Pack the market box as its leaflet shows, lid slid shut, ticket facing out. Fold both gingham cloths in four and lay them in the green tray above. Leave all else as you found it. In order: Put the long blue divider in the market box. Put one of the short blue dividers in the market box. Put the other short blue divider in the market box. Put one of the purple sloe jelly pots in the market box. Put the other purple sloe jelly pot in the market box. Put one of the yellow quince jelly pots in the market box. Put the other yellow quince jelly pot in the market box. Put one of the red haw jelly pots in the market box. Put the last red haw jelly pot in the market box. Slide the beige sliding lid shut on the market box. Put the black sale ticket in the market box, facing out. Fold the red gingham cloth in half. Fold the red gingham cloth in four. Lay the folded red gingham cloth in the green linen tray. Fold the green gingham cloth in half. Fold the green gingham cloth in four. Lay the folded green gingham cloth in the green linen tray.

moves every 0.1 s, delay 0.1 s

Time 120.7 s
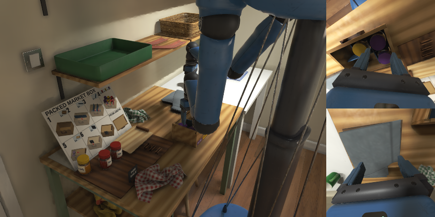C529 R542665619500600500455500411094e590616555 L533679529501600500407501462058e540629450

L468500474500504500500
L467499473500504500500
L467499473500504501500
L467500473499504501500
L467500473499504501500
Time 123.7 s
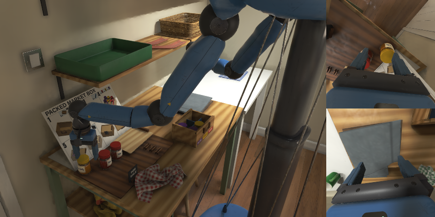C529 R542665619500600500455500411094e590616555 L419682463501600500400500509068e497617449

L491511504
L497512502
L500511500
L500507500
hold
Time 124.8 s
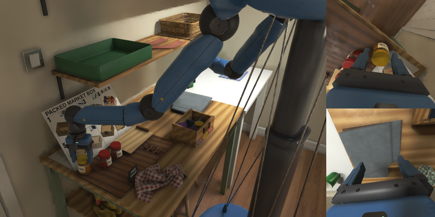C529 R542665619500600500455500411094e590616555 L414689464500600500400500509062e491614451

hold
L501500500500500500460
L501500500500500500490
L501500500500500500490
L500500500500500500490
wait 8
L501496500
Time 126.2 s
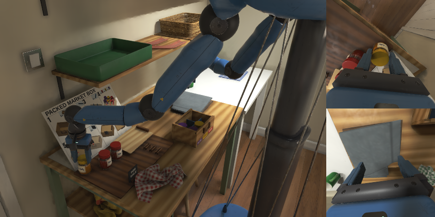C529 R542665619500600500455500411094e590616555 L414689464500600500400500509049e491614451

L501492499
L504486498
L510482495
L517480492
L522481490500499499500
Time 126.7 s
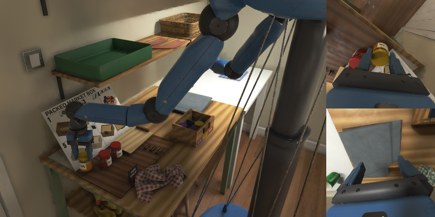C529 R542666619500600500455500411094e590616555 L417682463499600500400499509049e495616450

L527483490500497499500
L530485492500493500500
L533487493500489500500
L535487494500487499500
L536488496500486499500
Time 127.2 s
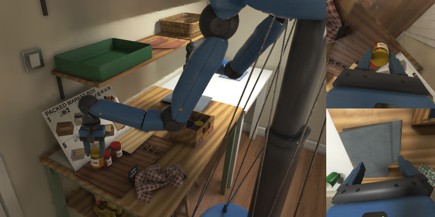C529 R542665619500600500455500411094e590616555 L433674458499600500400499496049e510624447

L536489498500486500500
L535491504500485500500
L533492512500485499500
L531494520500486499500
L530496525500486500500
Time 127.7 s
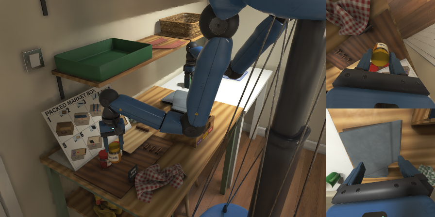C529 R542665619500600500455500411094e590616555 L452669461500600500405500469049e527628445

L530496527500485500500
L530496528501485499500
L529496528501486499500
L529496528500486500500
L530496528500485500500
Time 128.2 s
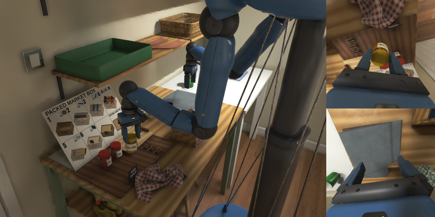C529 R542665619500600500455500411094e590616555 L469667477500600500418500443049e538629444

L530496528501485500500
L530496527501486500500
L530496528501486499500
L529496529501486499500
L529497529500487500500
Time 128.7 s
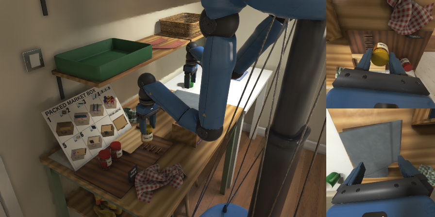C529 R542665619500600500455500411094e590616555 L485665492500600500437500423049e542629441

L529498530500488500500
L529499531501490499500
L528499531501491499500
L528499531500491500500
L529499531500491500500
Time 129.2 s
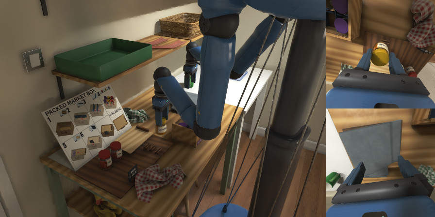C529 R542665619500600500455500411094e590616555 L501664509500600499454499411049e541629443

L529499532501491500500
L528499532501491499500
L528499531501491499500
L529499531500491500500
L529499532500491500500
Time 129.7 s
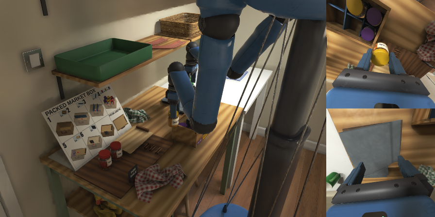C529 R542665619500600500455500411094e590616555 L517664526500600500470500404049e538629451

L528499532501491500500
L528499532501491500500
L528499530501491499500
L526500528500492499500
L520504522500494500500
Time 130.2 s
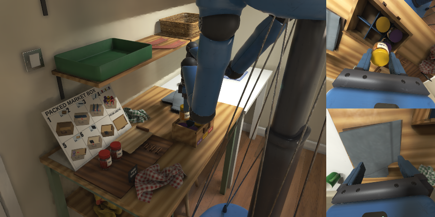C529 R542666619500600500455500411094e590616555 L532664543500600500488500401049e539626465

L513507514501496500500
L507507507501498500500
L502505502
hold
hold
